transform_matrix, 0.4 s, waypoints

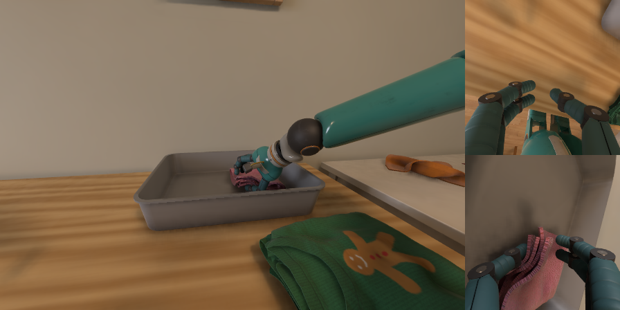R 645 -118 47, 65 37 -66, 57 34 75, 38, tips 0 -28 145, 12 27 146, -12 27 146. L 336 247 162, -1 -14 -99, 34 -93 13, 21, tips 0 20 145, 12 -18 147, -12 -18 147. Base. Head -9 17. Camera 200 -14 264, 94 -14 -30, -15 -99 0
right matrix: -0.502 0.570 0.651 0.645 0.865 0.341 0.368 -0.118 -0.013 0.747 -0.664 0.047; gripper: 0.038; thumb: 0.000 -0.028 0.145; index: 0.012 0.027 0.146; middle: -0.012 0.027 0.146
left matrix: 0.940 0.342 -0.008 0.336 0.338 -0.931 -0.137 0.247 -0.054 0.126 -0.991 0.162; gripper: 0.021; thumb: 0.000 0.020 0.145; index: 0.012 -0.018 0.147; middle: -0.012 -0.018 0.147
base: 0.000 0.000 0.000
head: -0.148 0.302

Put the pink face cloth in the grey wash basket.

right matrix: -0.496 0.572 0.653 0.647 0.868 0.336 0.365 -0.114 -0.011 0.748 -0.663 0.051; gripper: 0.036; thumb: 0.000 -0.027 0.145; index: 0.012 0.026 0.147; middle: -0.012 0.026 0.146
left matrix: 0.941 0.339 -0.007 0.336 0.335 -0.932 -0.139 0.247 -0.054 0.129 -0.990 0.162; gripper: 0.020; thumb: 0.000 0.019 0.146; index: 0.012 -0.018 0.146; middle: -0.012 -0.019 0.147
head: -0.136 0.319
